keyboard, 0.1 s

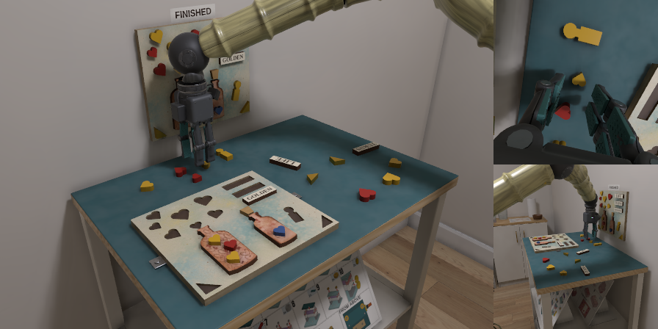R -124 433 865, 0 100 0, 61 0 -79, 44. Base. Camera 477, -1 47 88, 100 2 0

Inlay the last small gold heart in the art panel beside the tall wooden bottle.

> f3
